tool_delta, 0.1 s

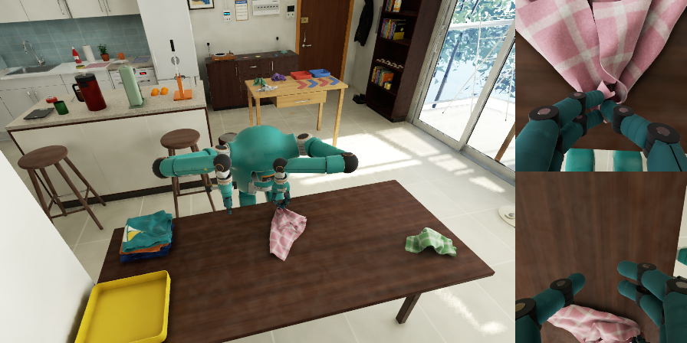R -163 788 851, 0 100 0, -20 0 98, 33, tips 0 -25 145, 12 25 147, -12 25 147. L 78 912 991, 2 100 -5, -98 1 -21, 0, tips 0 9 145, 12 -5 146, -12 -4 147. Base. Camera 959, -3 58 82, 100 5 0

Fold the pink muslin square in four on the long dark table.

R500500500500500500501t500500500i500500501m500500501 L498500509500500500500t500489495i500508496m500509496 B500500500
